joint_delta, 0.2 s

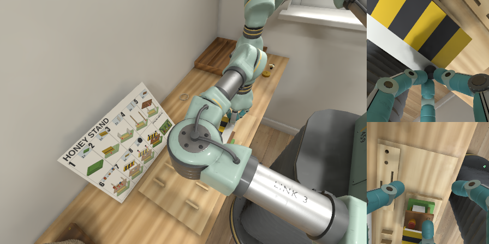R joints 116 45 -108 109 -105 102 45, 466 -230 282, 0 0 -100, -96 28 0, 69, tips 0 -42 147, 37 22 146, -37 21 147. L joints 94 8 -89 102 -122 111 41, 419 -46 217, 0 0 -100, 95 -31 0, 6, tips 0 17 145, 8 -5 147, -5 -3 146. Torso joints 360. Base. Camera 328 350 728, 39 -46 -80, -84 -54 -10

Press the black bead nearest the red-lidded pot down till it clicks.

R501501500502500500502501t500500500i500500500m499500500 L522504512500518515492504t500502500i501500500m498498500 B500500500
